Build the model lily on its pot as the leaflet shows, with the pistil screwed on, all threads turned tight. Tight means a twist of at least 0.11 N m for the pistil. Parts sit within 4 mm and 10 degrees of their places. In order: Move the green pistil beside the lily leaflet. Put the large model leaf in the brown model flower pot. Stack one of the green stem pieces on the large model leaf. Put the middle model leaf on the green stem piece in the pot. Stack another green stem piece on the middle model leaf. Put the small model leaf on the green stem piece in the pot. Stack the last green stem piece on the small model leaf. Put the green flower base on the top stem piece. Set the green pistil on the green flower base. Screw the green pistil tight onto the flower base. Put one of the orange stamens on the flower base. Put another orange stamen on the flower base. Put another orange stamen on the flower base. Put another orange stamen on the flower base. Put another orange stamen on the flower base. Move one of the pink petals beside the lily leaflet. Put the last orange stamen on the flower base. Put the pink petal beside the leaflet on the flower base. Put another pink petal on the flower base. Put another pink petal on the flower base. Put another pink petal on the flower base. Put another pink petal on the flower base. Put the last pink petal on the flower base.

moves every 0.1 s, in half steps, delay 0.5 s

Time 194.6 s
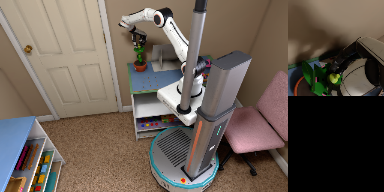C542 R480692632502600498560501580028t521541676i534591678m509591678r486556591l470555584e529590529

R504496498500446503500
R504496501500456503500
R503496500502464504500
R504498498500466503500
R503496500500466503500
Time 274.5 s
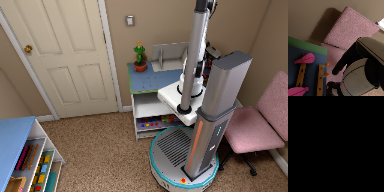C542 R640719580498600499595502470009t521545677i522587679m509562605r486557594l470555584e585576521

hold
hold
hold
R497500497
R496500499
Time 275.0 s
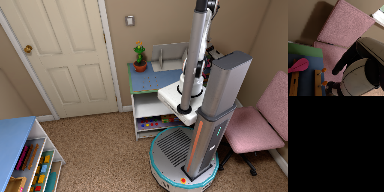C542 R646724578499600499593500463009t521545677i522587679m509562605r486557594l470555584e588579526

hold
hold
hold
R498520496501502501500
R498540493503502503500
R500546494
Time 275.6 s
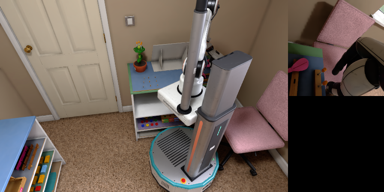C542 R645724578499600499593500463009t521545677i522587679m509562605r486557594l470555584e588579526

R500538497
R499528499
R499520499
R499510499
R499502499
hold
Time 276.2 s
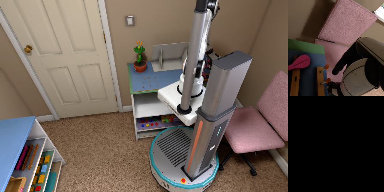C542 R645732577498600500592502462009t521545677i522587679m509562605r486557594l470555584e591583531

Rt500503500i500495500
Rt500506500i501493500
Ri501493500
Rt500505500i501493500
Rt500505500i501493500
Rt500503499i500495498m500500499
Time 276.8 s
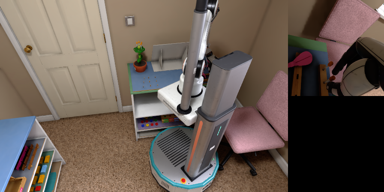C542 R645736577498600500592502462008t521545677i522587679m509562605r486557594l470555584e591584533

Rt501507497i501493496m500500496r500500496l501501497
Rm500499495l501501496
Rt501510498i502491498m500500495r500500496
R499492499m500500495r500500496l501501497
R499484499t500508499i501490498m500500496r500500496l501501497
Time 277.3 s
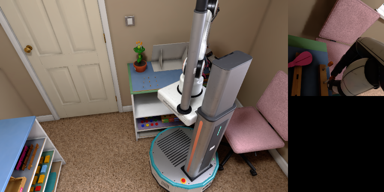C542 R645736577498600500592502462000t521550678i523580680m509562605r486557594l470555584e591584533

R500480500m500500496r500501496l500501497
R500480500t501508498i501490497m500500496r500501496l500501497
R499474499
R499466499m500501497r500501497l500501498
R500476497
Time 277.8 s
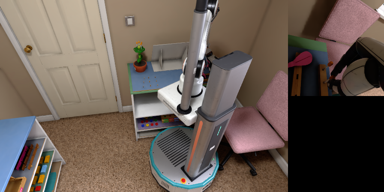C542 R645735577498600500592502462000t521551677i523579679m509562598r486557588l470557579e591583532

Rr499502498
hold
hold
R499482504499498499500t501507498i501493498
R499468504t500502499i500498499
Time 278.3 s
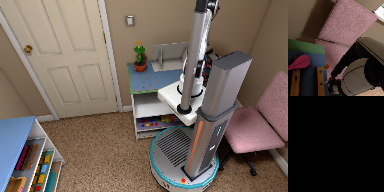C542 R645729578498600500592502462000t521551677i523579679m509562593r486558583l470558575e589581528

R499474504499500499500t500499500i500501500
Rt500499500i500501500
Rt500498500i500502500
Rt500498500i499502500
Rt500495500i499507500m500500502r500499502l500499502
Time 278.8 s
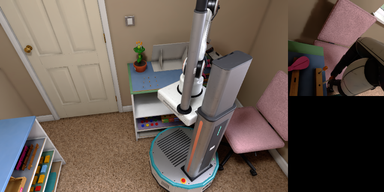C542 R645725578499600499593501463000t521550677i523579679m509563592r485560582l469559574e588579526

Rt501493499i499509499m500501505l501498505
R499498499t501496499i499507499m500500506r501496505l500499505
Rt501500499m499501506r501496505l500501504
Ri500501500m499500503r500497505l500500504
Rt500501500m500500503r500500503
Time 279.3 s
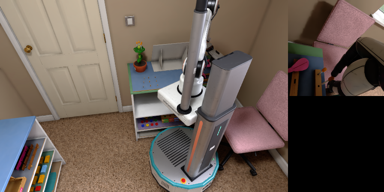C542 R645724578499600499593501462005t520547677i522582679m509563592r485559582l469558575e588579526

Ri500499500m500500503r500501502
Rm500500503r500501502l501499502
Rm500500503r500501502
Rm500499502r500501502
Rm500499502r500501502l500499501
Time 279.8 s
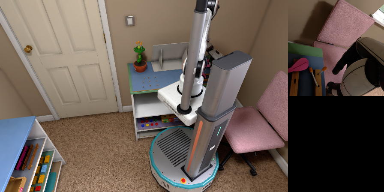C542 R645724578499600499593501463011t521544676i522589678m509563600r486555589l469557582e588579526

hold
hold
hold
R510490498i500498499
R524484500t500501501i500499500
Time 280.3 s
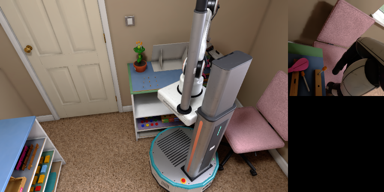C542 R645724578499600499593501463010t521544676i522589678m509562604r486556593l470556584e588579526

R538488502t500501500
R545496503
R536504502
R520508502
R508506500
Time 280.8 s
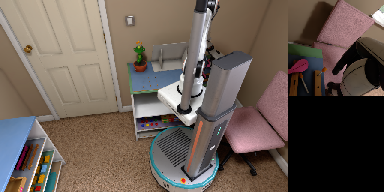C542 R648722578499600499593501463009t521544677i522587678m509562605r486557593l469555585e589578525

hold
hold
hold
R501520499502500504500
R507540498502500510500
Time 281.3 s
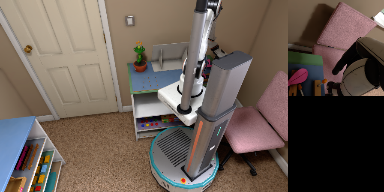C542 R656723579498600498593501463009t521545676i522588678m509562605r486557593l469555585e593581527

R507546498500500508500
R503538497502500504500
R497532497
R499522499
R499510499
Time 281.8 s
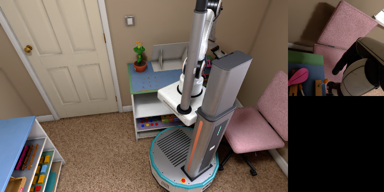C542 R656728579495600499593504463009t521545676i522588678m509562605r486557593l469555585e595583528

hold
hold
Rt500502500i500496500
Rt500504500i500494500
Ri501494500
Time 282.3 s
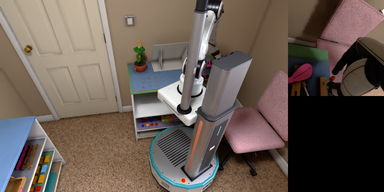C542 R657736579493600500592506462009t521545676i522588678m509562605r486557593l469555585e598586532

Rt500504500i501494500
Rt500504500i501494500
Rt500504500i501494500
Rt500502499i500496498
Rt501506498i501493497m500500496r500501497l501501497
R499498499i501494497r500500496l501501496
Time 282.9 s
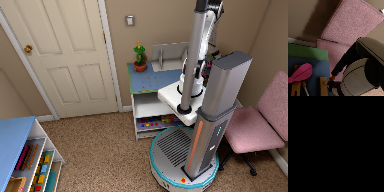C542 R657736579493600500592506463002t521548676i523582679m509562605r486557593l469555585e598586532

R499490499t501508498i501493498m500500495r500500496
R499484499m500500496r500500496l501501496
R500482500m500500496r499500496
R499480499t500506499m500500496r499501496l500501497
R499472499m500500496r500501496l500501497
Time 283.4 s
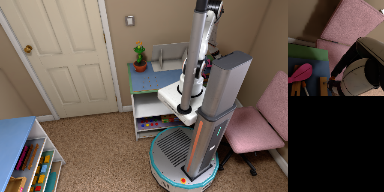C542 R657736579493600500592506463000t521549676i523579678m509562603r486557592l470556583e598586532

R499466499m500500496r500501497l500501497
R499476499t501507498m500501496r500501497l500501497
R499492499
Rr499502499
hold
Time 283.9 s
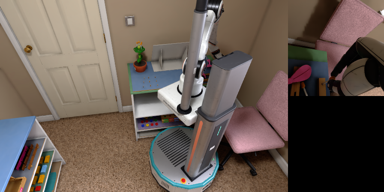C542 R657732579493600500592506462000t521550677i523579678m509563596r486557585l470557577e596584529

R499492499
R497460500500492500500
R493424502500484500500
R483400504500478500500
R475398504500474500500
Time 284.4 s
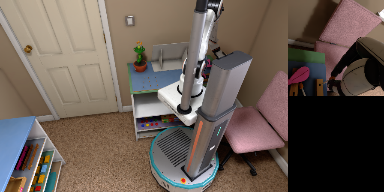C542 R657728579493600500593506463000t521550677i523579679m509564592r486559582l469559574e595582528

R468398509500470500500
R458402511499470501500
R448402513499468501500
R441410514500466500500
R434414519500464500500
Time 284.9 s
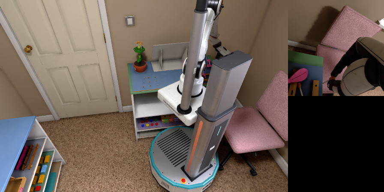C542 R654711580494600499597506475000t521550677i523579679m509564592r485560582l469559574e587573514

R426422519499464501500
R420426522499462501500
R416432524500460503500
R413438524500460503500
R411444524500460503500
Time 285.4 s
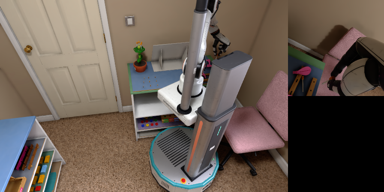C542 R642685584495600498600505505000t521550677i523579679m509564592r485560582l469559574e575566494

R406450526500458503500
R404454526500458503500
R402458528502458504500
R402462528502458504500
R399466528502456504500
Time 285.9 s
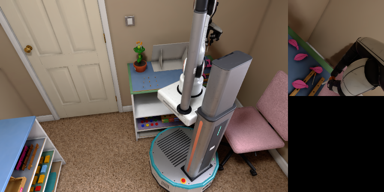C542 R620666590498600496591504540000t521550677i523579679m509564592r485560582l469559574e569565478

R398470529502456504500
R398474529500456503500
R395476529500456503500
R397480528502458504500
R395484529502458504500
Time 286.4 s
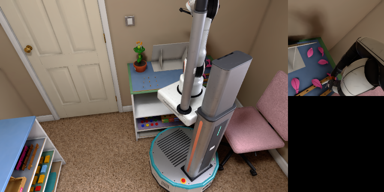C542 R594654597500600495568504573000t521550677i523579679m509564592r485560582l469559574e569565471

R394486531502456504500
R395490529500456506500
R395494529500456506500
R397498528502458504500
R395500529502458504500
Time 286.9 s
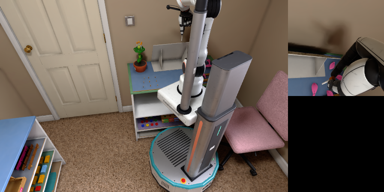C542 R566648605502600496534504594000t521550677i523579679m509564592r485560582l469559574e571565473

R395502529502460504500
R394508531502460507500
R395512529502460507500
R397516528502462504500
R397520528502462504500
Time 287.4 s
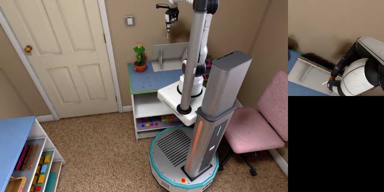C542 R537646612503600496494504600000t521550677i523579679m509564592r485560582l469559574e569565484

R399526528500462506500
R401532529500464506500
R402542528503464506500
R405552525503466506500
R420562520500468506500
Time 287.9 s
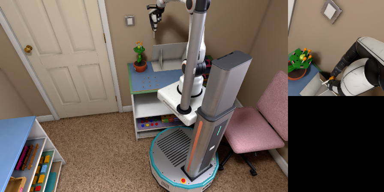C542 R508649620503600497458504590000t521550677i523579679m509564592r485560582l469559574e562567500

R436570517500470506500
R460570512502476504500
R479558505502484504500
R493532502502492504500
hold
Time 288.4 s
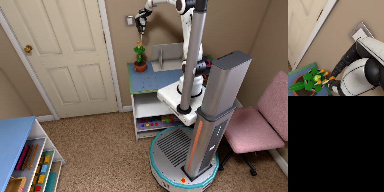C542 R482659627503600498430504571000t521550677i523579679m509564592r485560582l469559574e551575519

hold
hold
R501500499
hold
hold
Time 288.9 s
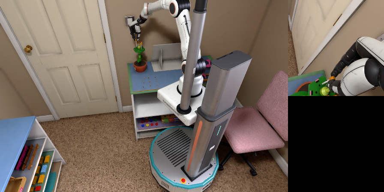C542 R474673630502600499419502558000t521550677i523579679m509564592r485560582l469559574e548580526

R504498498
hold
hold
hold
R503506494
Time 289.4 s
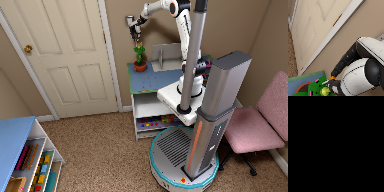C542 R474673630501600499419502559000t521550677i523579679m509564592r485560582l469559574e548579526

R504514493
R503514494
R503512497
R500516503
R499518507
R499512504
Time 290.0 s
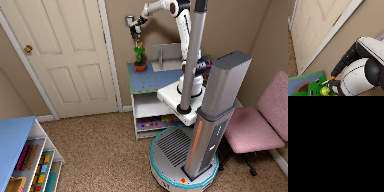C542 R474675629501600499419502559000t521550677i523579679m509564592r485560582l469559574e548579525

R501504499
hold
hold
hold
hold
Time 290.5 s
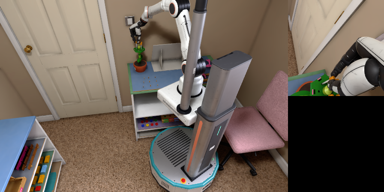C542 R474679630501600498419502559000t521550677i523579679m509564592r485560582l469559574e547581527

R503504497
R503510497
R503512497
R501510499t501506499i501495499
Rt500502500i500498500
Rt500499500i500501500
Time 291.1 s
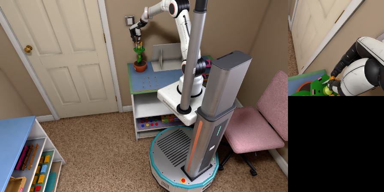C542 R474680630501600499419502559000t521550677i523579679m509564592r485560582l469559574e547581527

Rt500498500
Rt500498499i500502499
Rt500498500i499503500
Rt500496500i499504500
Rt500498500i499505500m500500503r500499503l500499502
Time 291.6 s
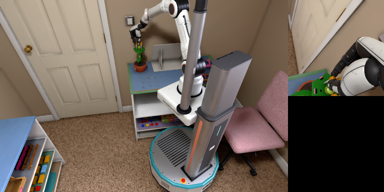C542 R474682629501600499419502559001t521549677i523580679m509564592r485560582l469559574e547581528

Rt500501500m500499507r500500505l501498505
Rm500500506r500499506l500499505
R501494499i500501500m500499508r500500505l500500504
R501478499m500498506l500500504
R508460497500502500500t500503500i500496500m499499506r500498506l501498505
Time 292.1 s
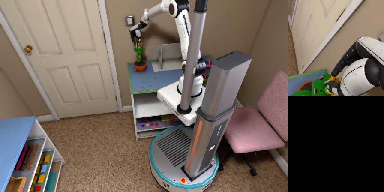C542 R474682629501600499419502559007t521545677i522583678m509564592r485559582l469558575e547581527

R542460489500518500500t500504499i500496499m499500502r500498504
R580472480500538500500t501507498i501493498m500501497r500500499l501500498
R601486475500546500500t500501500i500499500m500500501r500500501l501500500
R608492473500546500500t500502500i500497500m500500499r500500499l501500500
R606498475500546497500t500503499i500496499m500500496r500501496l501501497
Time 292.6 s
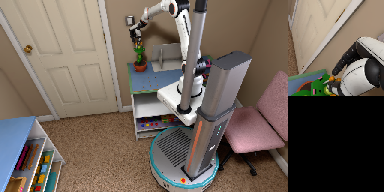C542 R475678629501600499419502559004t521548677i522585678m509561604r486558591l469556583e548580526

R604500475498546496500t500499500i500501500m500500501r500500501l500500501
R595504475498544496500t500498501m500500503
R592504476498542496500r500500503l500500503
R591504477498542496500r500500501l501500501
R591506477500544497500
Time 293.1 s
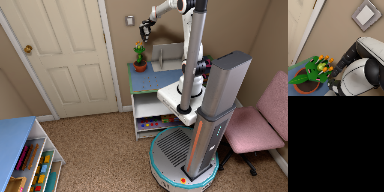C542 R500674624499600499449501586000t522553676i523578677m509562602r486558591l470556582e558570509

R591508477498544496500
R597510477498548496500
R601512475498552496500
R606514475498556496500
R606516475500558494500
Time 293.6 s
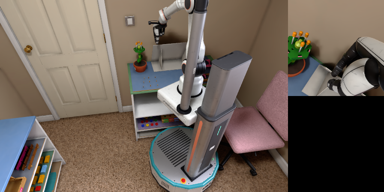C542 R524675618498600498488501599000t521551677i523581678m509562605r486557593l470556585e565566497

R606516475500558494500
R609520472498558496500
R608522473498558496500
R608526473497560494500
R608528473497560494500
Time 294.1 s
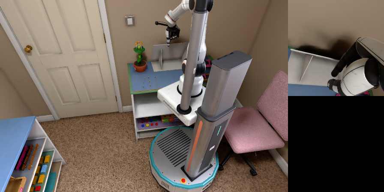C542 R549678612498600498531502595000t521551677i523581678m509562605r486557593l470556585e567565491

R605530473498558496500
R605532473498560496500
R604536475498560496500
R601540475498558496500
R601544475498556496500
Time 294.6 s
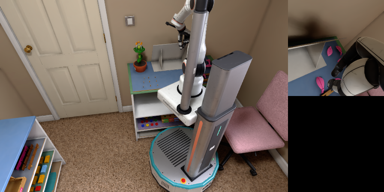C542 R581684604498600499580502560000t521551677i523581678m509562605r486557593l470556585e568565492

R601548475497556497500
R595552475497556497500
R591558477498554496500
R588568477498552496500
R581572479498550496500
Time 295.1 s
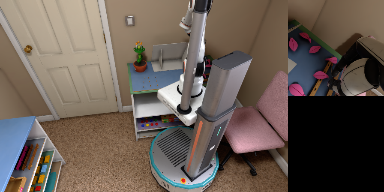C542 R609694598498600499599502510000t521551677i523581678m509562605r486557593l470556585e571568506

R573580479500548497500
R564588483500546497500
R550596486499542499500
R535594488499538499500
R522584490500530497500
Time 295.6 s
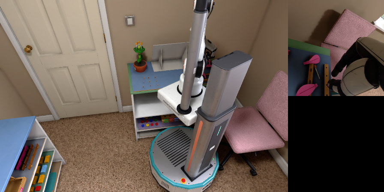C542 R633711592498600499592501461000t521551677i523581678m509562605r486557593l470556585e581577526

R510564495501520499500
R503534497501510499500
hold
hold
R499498499
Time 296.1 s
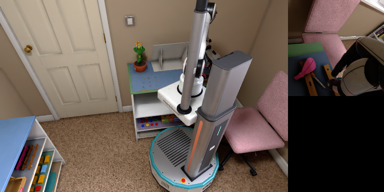C542 R646736589498600498571500429000t521551677i523581678m509562605r486557593l470556585e594595544

hold
hold
hold
R497496500
hold
hold
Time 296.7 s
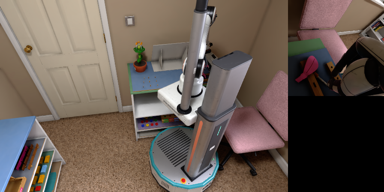C542 R646741589499600499568500426000t521551677i523581678m509562605r486557593l470556585e595598546

hold
R496516496
R494534495
R494538495
R497528497
R500520497
R500514497
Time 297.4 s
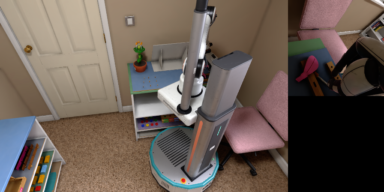C542 R646742589499600499568500426000t521551677i523581678m509562605r486557593l470556585e595599547

R500508497
R499508499
R499504499
hold
hold
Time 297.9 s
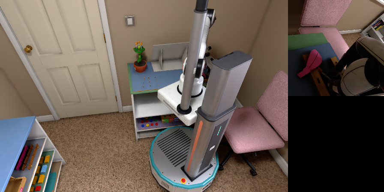C542 R645749588499600499568500426000t521551677i523581678m509562605r486557593l470556585e596603550

R499500499i500501501
Rt500503500i500499501
Rt500505500i500496500
R499500499t500505500i500495500
Rt500505500i501494500
Rt500501500i501496500
Rt500505499i501492498m500500498r500500498l500500498
